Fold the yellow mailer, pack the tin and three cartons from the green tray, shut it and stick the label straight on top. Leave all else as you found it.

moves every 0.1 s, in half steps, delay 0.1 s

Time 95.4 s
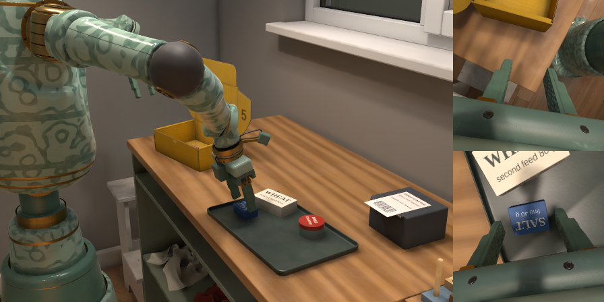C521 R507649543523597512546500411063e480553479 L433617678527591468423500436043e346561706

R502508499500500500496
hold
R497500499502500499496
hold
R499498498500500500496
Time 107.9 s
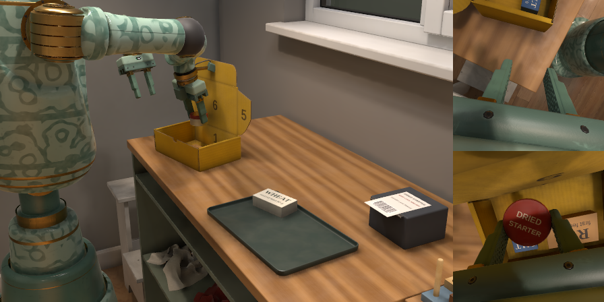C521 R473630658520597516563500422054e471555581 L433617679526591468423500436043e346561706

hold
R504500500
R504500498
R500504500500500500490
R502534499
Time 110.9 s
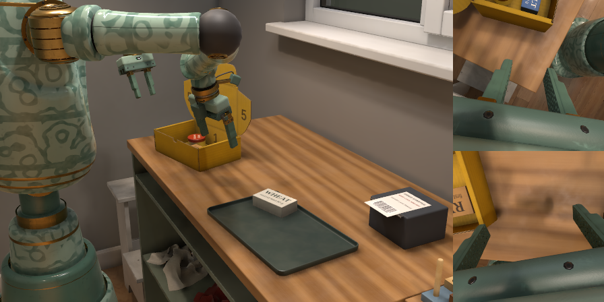C521 R495625588520596518565500424110e495544512 L433617678527591468423500436043e346561706

R555506388498496501500
R561510391500496500500
R567512393
R567510393500498500500e456496419
R565510394500496500500
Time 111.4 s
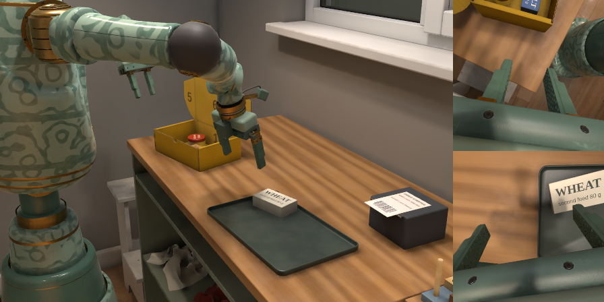C521 R511628558519597518567501426110e484544484 L433617678527591468423500436043e346561706

R561510403499496498500
R537506439
R512502480
hold
hold
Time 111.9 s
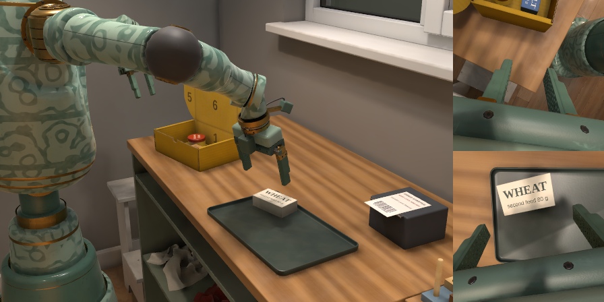C521 R520629544519596518568500427110e478545476 L433617679527591468423500436043e346561706

R512526514500502500500
R524554528500506500500
R524562528500506500500
R516558516500504500500
R507554508
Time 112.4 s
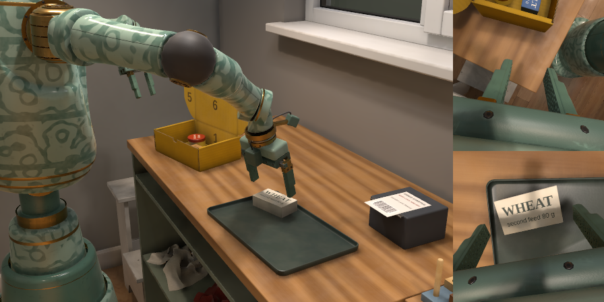C521 R525642549519597517566500425110e484550486 L433617679526591468423499436043e346561706

R502548504499500498496
R501528502
R500508500500500500496
hold
R500498500502500499496
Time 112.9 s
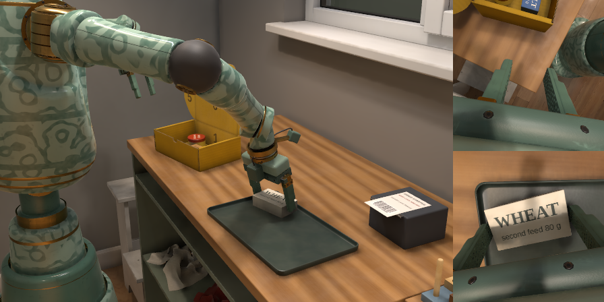C521 R525649549519597517566500425102e486553489 L433617678527591468423500436043e346561706

hold
R500500500500500500496
hold
R499498498500500500496
hold
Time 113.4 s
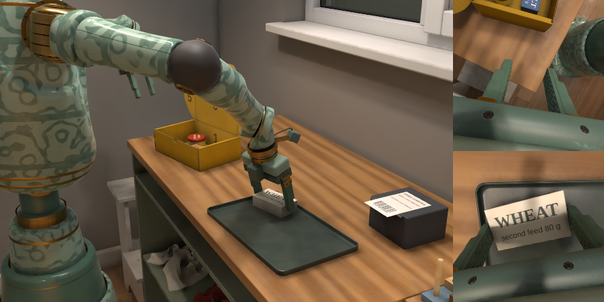C521 R525649549519597517566500425095e486553489 L433617678527591468423500436043e346561706

R500498500500500500496
R500498500500500500505
R500492500
R500460500
R496426502e493462479
R480416518
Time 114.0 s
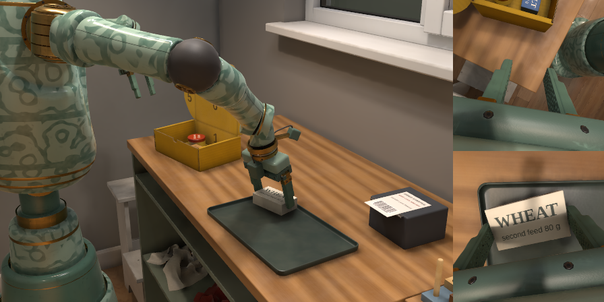C521 R525643550520596518566500425094e485549486 L433617678527591468423500436043e346561706

R465424540
R448448563498502501500
R433472582
R426482590
R425484591
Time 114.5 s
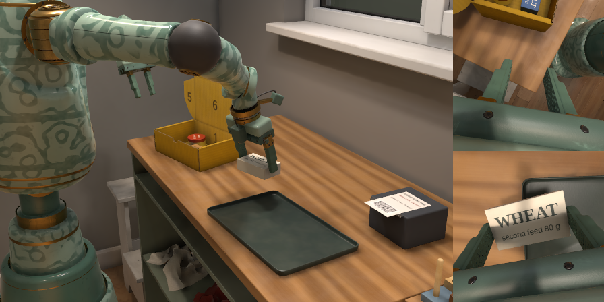C521 R512628565520597517565500424094e489544493 L433617678527591468423500436043e346561707

R427484592500502500500
R434486595e529488598
R450492605501502502500
R469496610
R483500614
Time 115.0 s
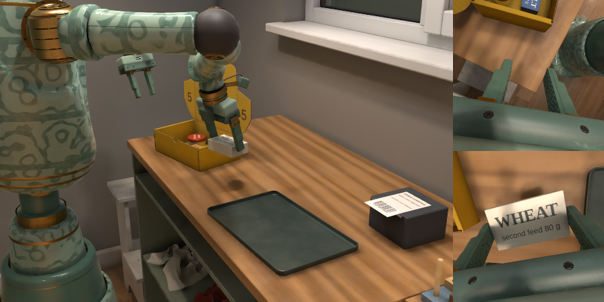C521 R496625592520597516564500423094e496543521 L433617678527591468423500436043e346561706

R490504615
R493504617502502499500
R493504616
R484506604
R478506594
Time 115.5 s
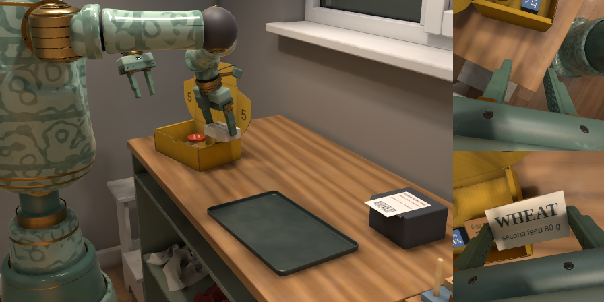C521 R493627624520597516563499422094e491547552 L433617679526591468423500436043e346561706

R474506587
R472506579
R483504548
R497500515
hold
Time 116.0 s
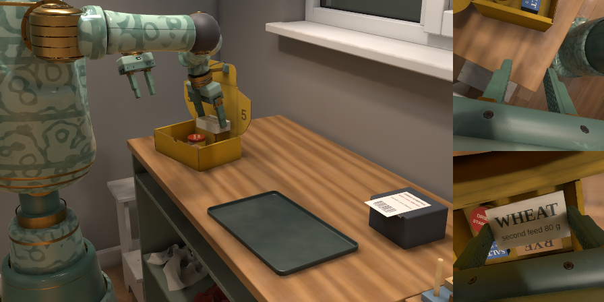C521 R486629643521597516563499422094e484551566 L433617679527591468423500436043e346561706

hold
hold
hold
hold
R501500497
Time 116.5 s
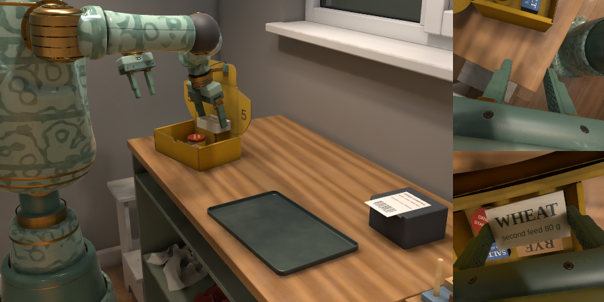C521 R487629643521597516563500422094e484551566 L433617679527591468423500436043e346561706

hold
hold
hold
R500532500500500500490
R500568500e487540509
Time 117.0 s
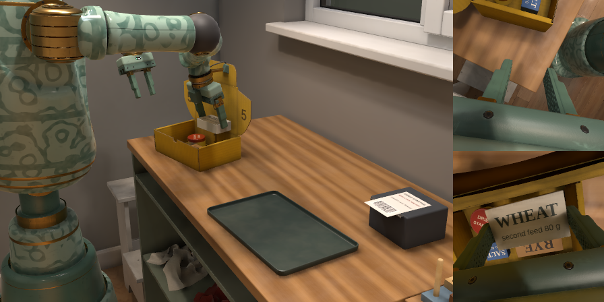C521 R487632643520597516563500422094e483553566 L433617678527591468423500436043e346561706

R500582500e483548511
R499574498e482546510
R499556498
R499536498
R499518498
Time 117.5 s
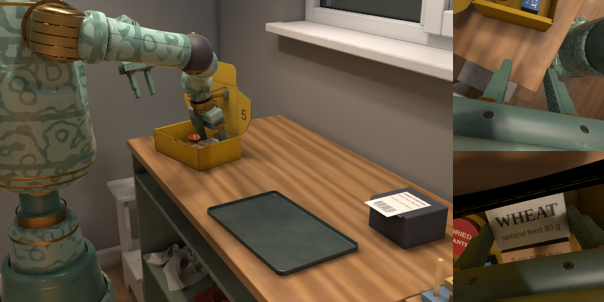C521 R487649643520597516563500422093e479564569 L433617678527591468423500436043e346561706

R502506499500500500510
R500506500500500500508
hold
R499498498
R499490498
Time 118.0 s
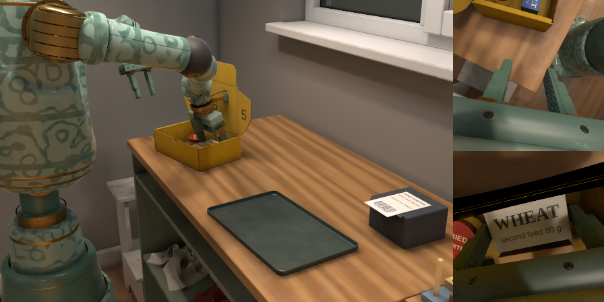C521 R487650643521596516563500422101e479564569 L433617679527591468423500436043e346561706

R499452498
R499412498
R499394498498496501500
R496394497497490499486e519428489
R488400495493472499500
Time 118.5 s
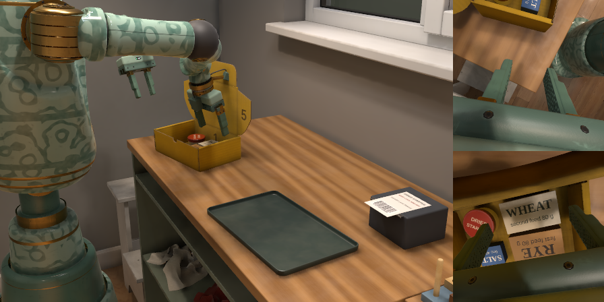C521 R487629643520596517566499425087e484550566 L433617678527591468423500436043e346561706

R483408493489452497488
R482416492488444495500
R482422492486444496488
R479426491486442496500
R479428491486442496488
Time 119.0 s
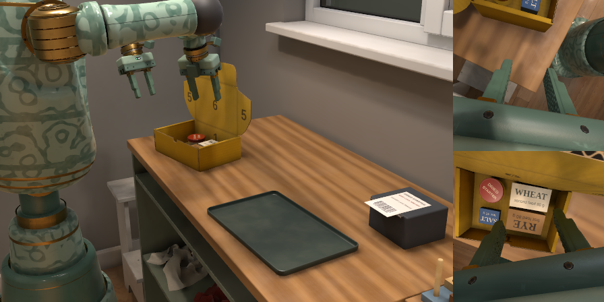C521 R482606641516598515594490466063e486538563 L433617679527591468423500436043e346561706

R482428492486444496500
R485428494486444496494
R493436504487444498500
R502444512488444502500
R513454525485444506500
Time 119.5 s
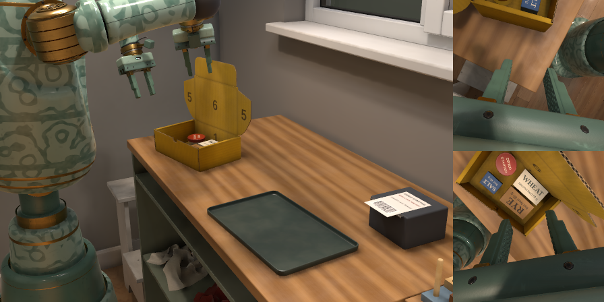C521 R480588641510599510597488521045e485530564 L433617678527591468423500436043e346561706

R522460536486444508500
R527464542487444509500
R528468539487448509500
R517482523491468505500
R504494507498490501500
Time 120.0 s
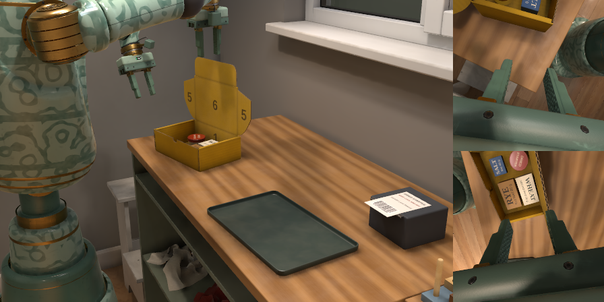C521 R486579650499600500578501563045e473532579 L433617679527591468423500436043e346561706

hold
hold
R516516512 L546488518487500489500
R528532521 L593474536474502478500
R521544518 L613470543470502475500
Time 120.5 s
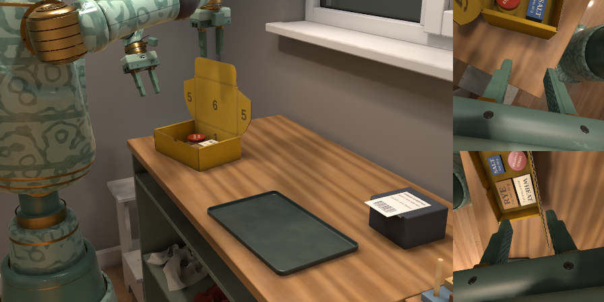C521 R489582652499600500578500563045e470534583 L443614682533585459423499436043e352564706

R508546507 L609472541473502476500
R501546497 L589490517478500480500
R498542496 L568512495486500487500
R499524498 L548530479493500492500
R500508500500500500463 L533536473498498496460
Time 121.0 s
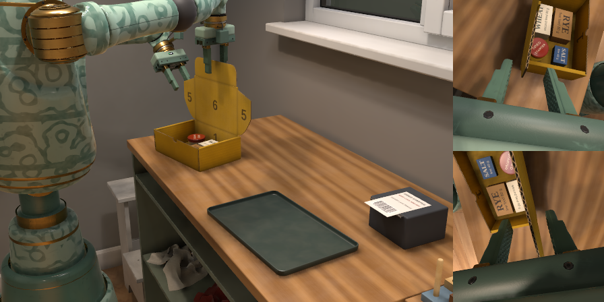C521 R490594653500600500578500563045e470541583 L465615685544571444422499438043e369573703

L516524480502498499460
L504506491502500499468
L499500498
R500498500501500497500
R499498498510500485500
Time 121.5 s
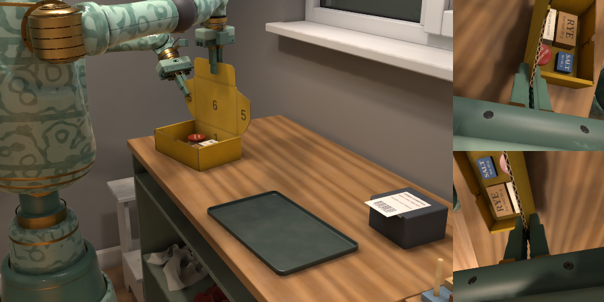C521 R490594653500600500578500563006e470541583 L467618682544571445422500437003e371575701

R494500494521500475500e560484438
R492502490526500468500
R490504490531500460500
R487504489537500455497
R487508489539500451500
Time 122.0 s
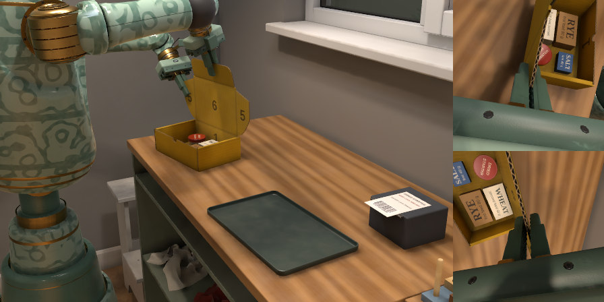C521 R488594652533591526571458557006e484537566 L467618682545571445422501438003e370575701

R490510490539500451500
R492510493539500451505e510526485
R494512494538500449500
R497514495538500449500
R491506491530500463531
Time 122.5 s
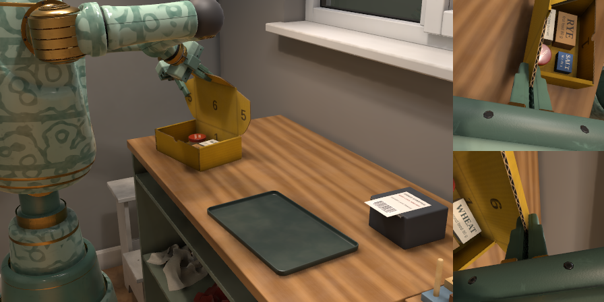C521 R485597650567550555539413531003e486544563 L467618682545571445422501437003e370576701

R478480480501500497500
R467454473475500530533
R467440473466500539500
R482446471470498541500
R519474455483494548500
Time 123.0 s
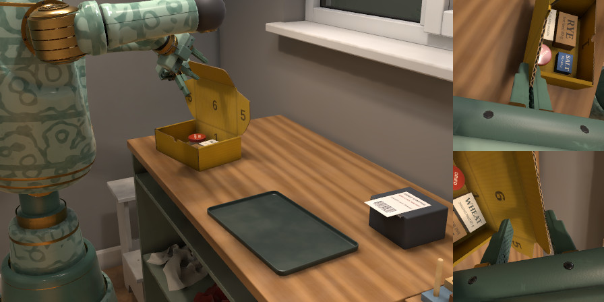C521 R479586643555569547554428543044e488535558 L467618683545571445422500437003e371575701

R553500439494492556500
R569510430499490557500
R568510433501490556500
R567512439501490556500
R567520447505488554500
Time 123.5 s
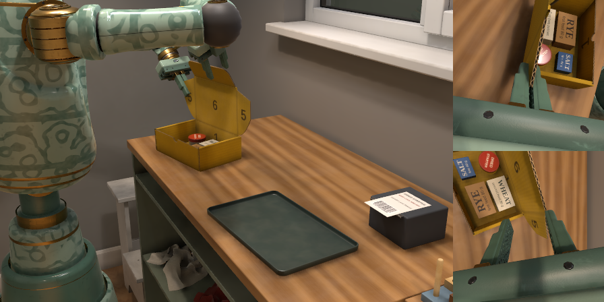C521 R496589626508588548579465550044e496543527 L467618683545571445422500437003e370575702

R568542465508484553500
R566560482511482549500
R558566498514484542500
R552566503514486538500
R532564512511488528500
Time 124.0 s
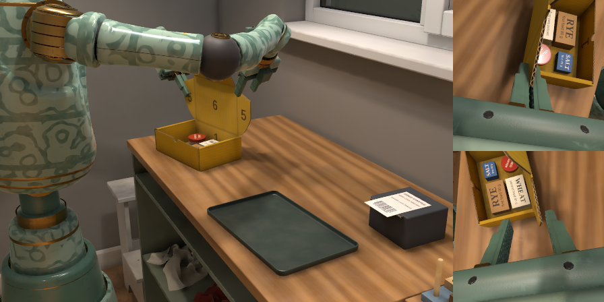C521 R513604621463576554580496560044e494559530 L467618683544571445422500437003e371575702

R502560524507492517500
R481554533
R474546535500500500460
R481530524500500500460
R491512509500500500464
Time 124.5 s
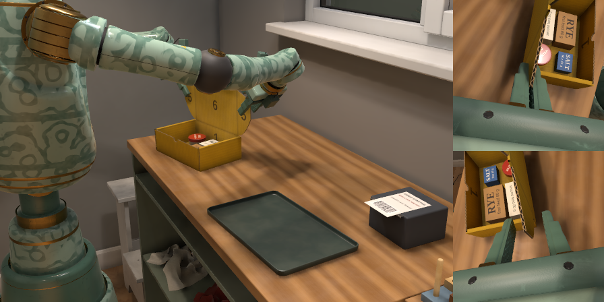C521 R510617628455570555577501563006e490567542 L467618683544571445422500437003e371575702

hold
hold
hold
R495502498497524499500 L494500494500476500500
R490502494497548499500e512500409 L492500489500452500500
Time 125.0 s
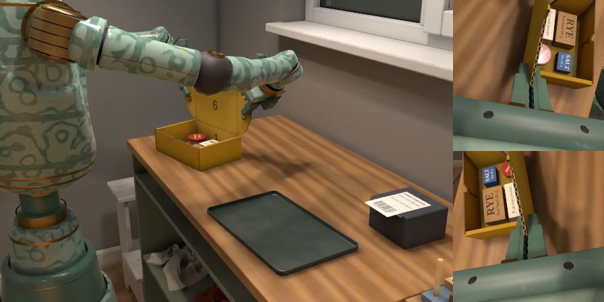C521 R510617629459571558582500557003e491568538 L467618682548571448427500432003e368575702

R483502489500556500500 L487500484500444500500
R482502492498558501500 L489500483498442501500
R484502495498560501500 L493502483498442501500
R484502495498558501500 L495502482498444501500
R480504497499556503500 L497502481498446501500
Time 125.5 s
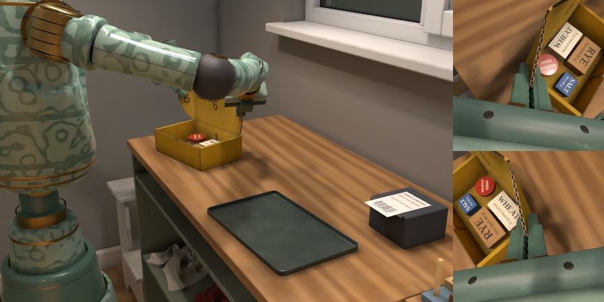C521 R505617627496571571600499506003e493563519 L464618679569570482474501403003e355574703

R481504499499554503500e493520492 L499502482496446502500
R482504501497556504500e487548505 L502502483496444502500
R484506504497560504500 L505502484496440502500
R484506509499562503500 L507502485498438501500
R487506509499562503500 L510502485498438501500
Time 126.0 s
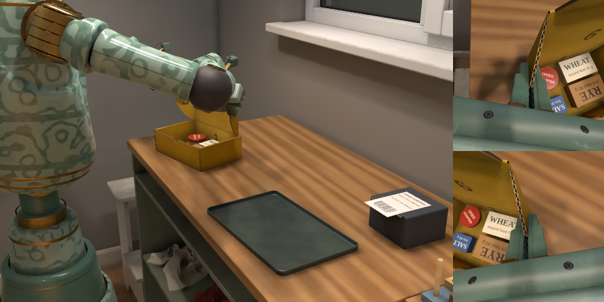C521 R501617628535571562587499451003e490573522 L464618674568571522530501405003e363587696

R487508509502560499500 L510504485498440496500
R485510506508558493500 L506506485503444489500
R483516498518544483500 L496512484511456478500e521552438
R482522487528520471500 L486518483521478468500e481526474
R481528481532506462500 L477524483527494462500e460512494
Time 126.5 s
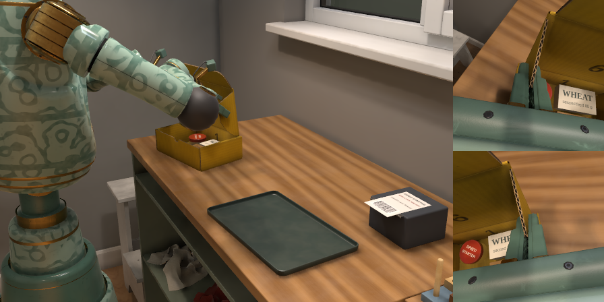C521 R495619628567555550560501420003e481587532 L464620669562555556567500426003e371602680

R482530480533504459500 L475528484531500460500e460512494
R485532481534504458500 L479530486533498459500e470514487
R488534482533504457500 L483532489532498458500e482518480
R490528485525502466517 L484526491524498469500e489516481
R495514491512502484500 L491512496510498485500
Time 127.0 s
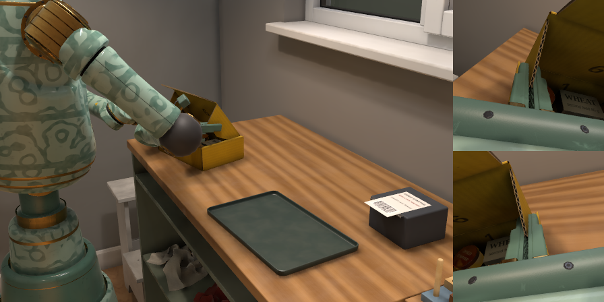C521 R490627624579510561561503421004e473598527 L458627664575510565566497425003e365606677

R500504496
hold
R488496491 L498500501502500499500
R468494474499500498500e494506481
R452494462e490508474
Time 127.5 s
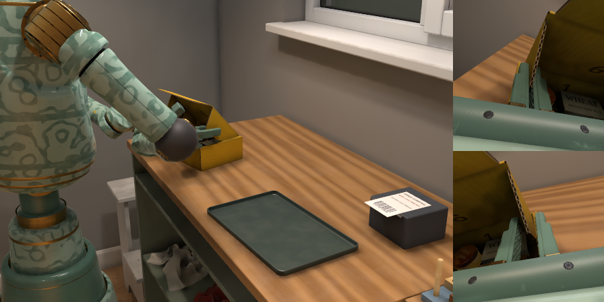C521 R487627621579509560560503420020e471600525 L458628664575509566566497425003e365606676

R448494460499498498500
R475494454487496500506 L498500501499500498500
R521492443466492505500
R551482452453488510511e563422445 L500500500
R551472481449484512500
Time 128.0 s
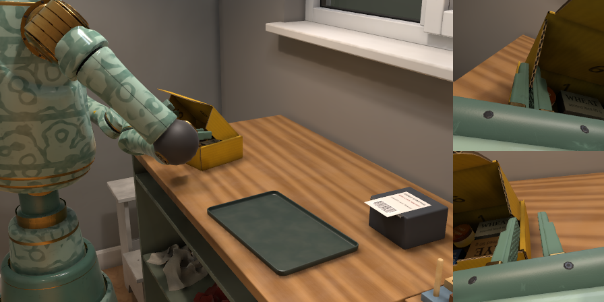C521 R486624608575525561565488425032e477592512 L458628664575509566566497425003e364606676

R544468506449484512507
R542464514449484514500
R536462512449484514508e548416522
R527460508450480513500
R514458508452476512507
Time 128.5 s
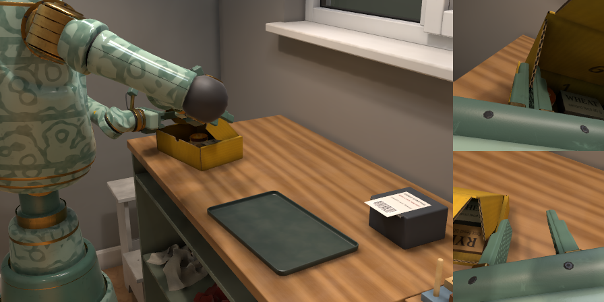C521 R497615610560561552579466449047e490569515 L458628664575509566566497425003e364606676

R500458509454472512500
R489456508457470512507
R481454508458468514500
R478456510458466514507
R475458513459466513500
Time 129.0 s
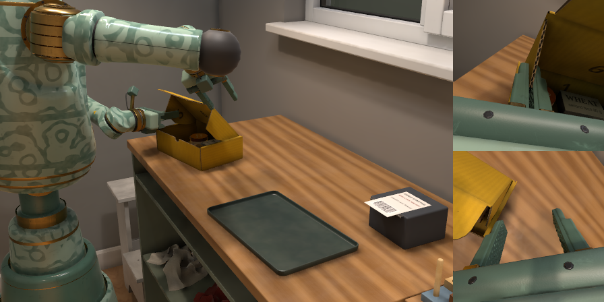C521 R494602612539585536592462490068e495549524 L458628664575509566566497425003e365606676

R468464524463464511505
R458476539465460510500
R447488557468456508505
R437500573473454508500
R431506583475452509504
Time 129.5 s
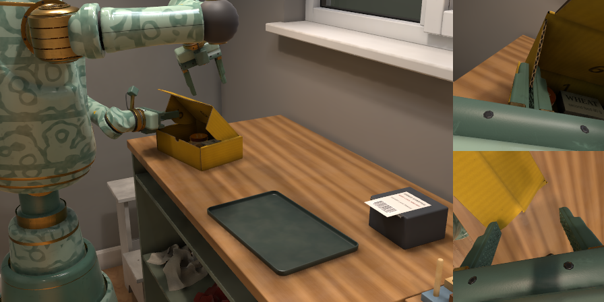C521 R482597625520596518589474537078e493540546 L458628664575509566566497425003e365606676

R430506584477452508500
R445516562483462507500
R470536523491482505500
R491552500499496503496
R501562497501500502500
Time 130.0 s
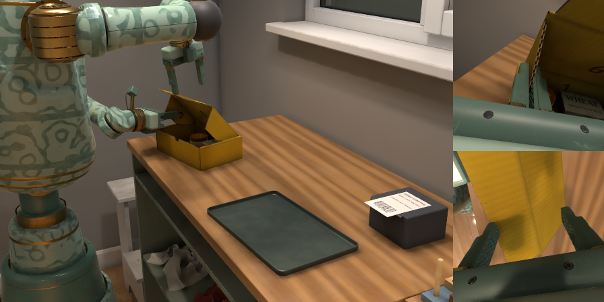C521 R470604638511599509577486563080e486545564 L458628665575509566566497425003e365606677

R504550500
R503526501
hold
hold
hold
